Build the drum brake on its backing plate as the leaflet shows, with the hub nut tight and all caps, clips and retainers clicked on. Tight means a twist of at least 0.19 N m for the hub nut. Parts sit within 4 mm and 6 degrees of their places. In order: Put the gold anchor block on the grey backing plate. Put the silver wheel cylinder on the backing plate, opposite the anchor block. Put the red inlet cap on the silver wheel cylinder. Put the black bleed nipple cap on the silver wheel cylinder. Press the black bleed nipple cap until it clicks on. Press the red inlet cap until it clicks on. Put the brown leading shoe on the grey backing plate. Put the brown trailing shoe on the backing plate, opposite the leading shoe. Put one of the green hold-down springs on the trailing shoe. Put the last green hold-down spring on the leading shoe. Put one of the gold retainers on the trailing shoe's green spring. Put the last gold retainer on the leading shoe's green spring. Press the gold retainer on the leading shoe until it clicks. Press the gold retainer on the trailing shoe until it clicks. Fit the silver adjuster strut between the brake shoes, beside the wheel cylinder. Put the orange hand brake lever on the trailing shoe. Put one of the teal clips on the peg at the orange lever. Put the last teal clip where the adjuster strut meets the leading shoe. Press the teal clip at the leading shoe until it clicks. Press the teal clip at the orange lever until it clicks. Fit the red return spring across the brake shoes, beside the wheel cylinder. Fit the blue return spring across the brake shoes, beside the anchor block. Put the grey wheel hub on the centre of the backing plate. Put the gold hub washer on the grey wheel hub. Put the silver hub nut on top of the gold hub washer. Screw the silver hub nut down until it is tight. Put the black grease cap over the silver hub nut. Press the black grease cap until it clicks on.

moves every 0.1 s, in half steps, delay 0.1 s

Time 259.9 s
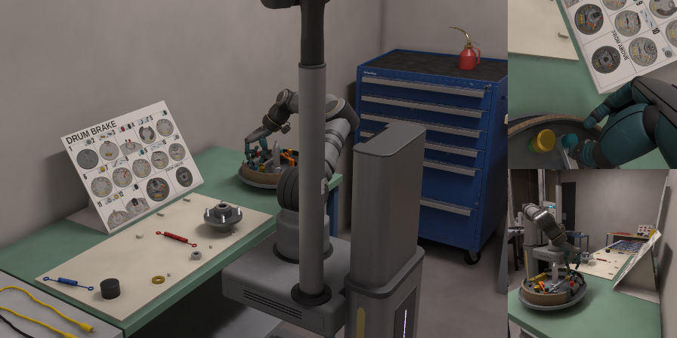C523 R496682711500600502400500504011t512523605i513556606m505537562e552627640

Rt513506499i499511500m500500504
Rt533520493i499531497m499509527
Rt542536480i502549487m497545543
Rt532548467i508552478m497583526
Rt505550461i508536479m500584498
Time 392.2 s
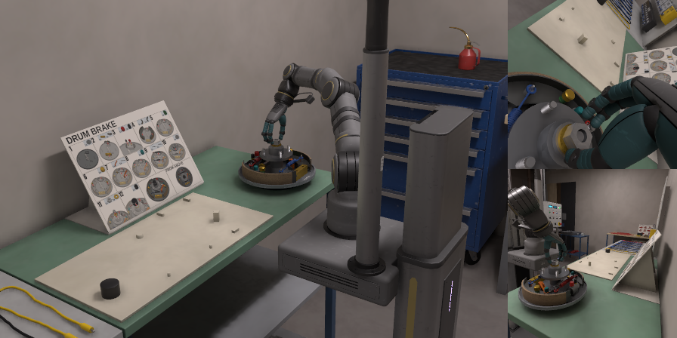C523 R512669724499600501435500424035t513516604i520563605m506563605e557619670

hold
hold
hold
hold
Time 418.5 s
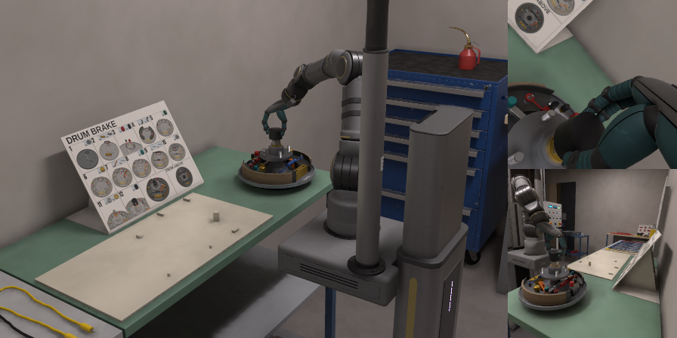C523 R512663723500600500416500554037t513513604i520563605m505563605e563594642

hold
Rt499511498
hold
R497500500
hold
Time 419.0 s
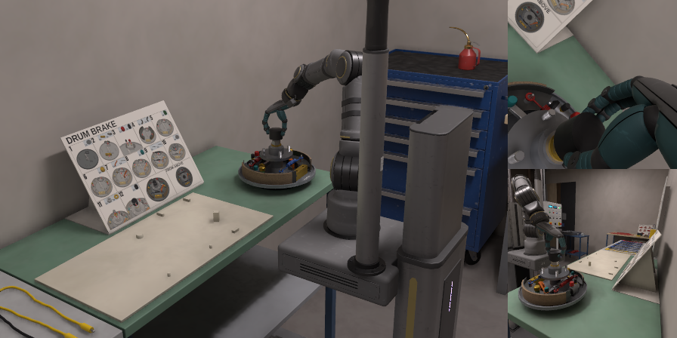C523 R513663723500600500416500554037t512513604i520562605m505563605e563594642

hold
R498508501
R498516501502500499500
R500522500
R500524500504500499500
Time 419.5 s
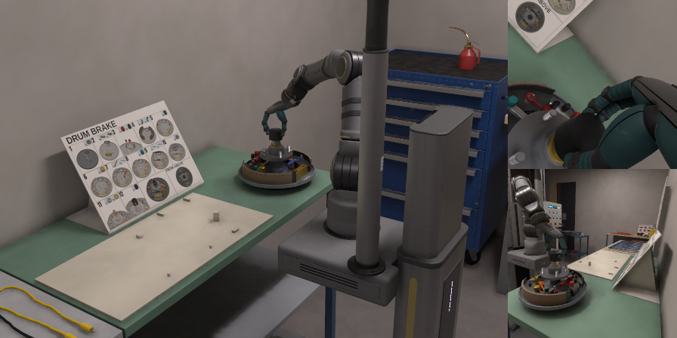C523 R512664723500600500416500554037t512513604i520562605m505563605e563594642

R499526498
R499526498
R497524500t501512499i499495500
R498518501
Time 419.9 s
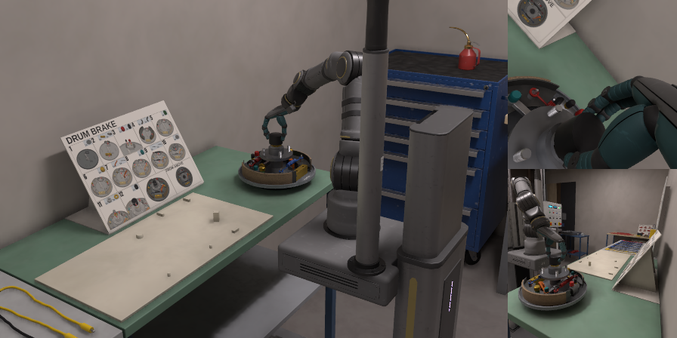C523 R512668723501600501416500554037t512513604i520562605m505563605e563594643

R498512501
R500508500
hold
hold
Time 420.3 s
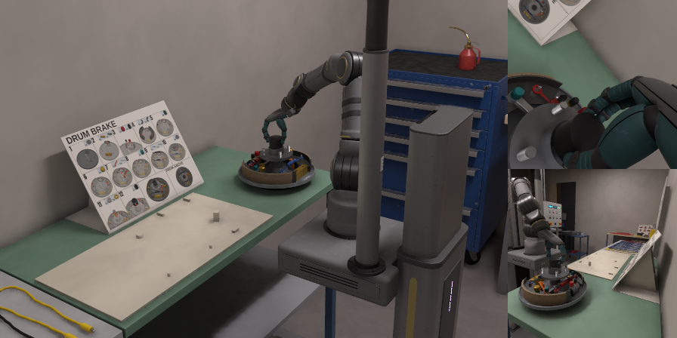C523 R512670723501600502416500554038t513513605i520562606m505563605e563595644

hold
Rt501506499i500498499m500497499
Rt501500500i500499500m500499500
Rt500499500i500501500m500501500
Rt500498500i500502500m500502500
Rt500498500i500503500m500503500
Rt500497500i500503500m500503500
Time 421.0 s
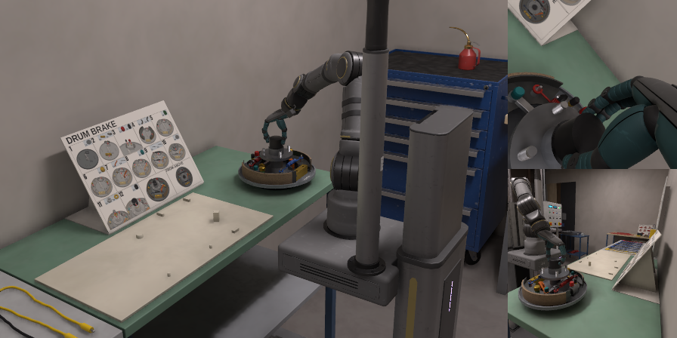C523 R512670723501600502416500553041t512510604i520564606m505565605e563595644

Rt500494500i500509500m500507500
Rt500496500
Rm500505500
hold
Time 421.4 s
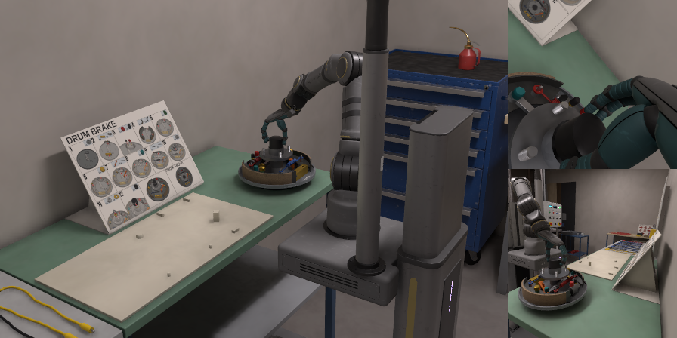C523 R512670723501600502416500553053t512506605i520572606m505571605e563595644

R498484501
R500454503
R500442500
R500452500
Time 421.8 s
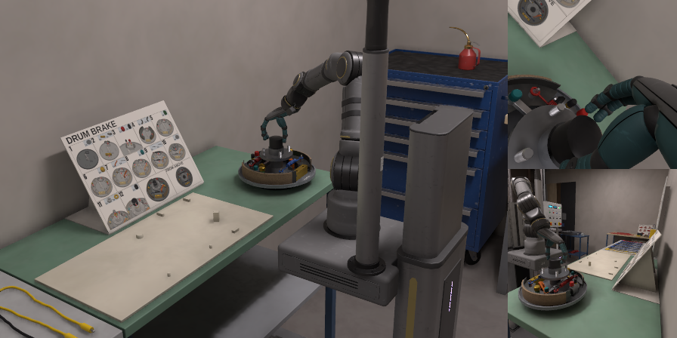C523 R512667723501600502416500554054t512506605i520573606m505572605e563595643

hold
hold
hold
hold
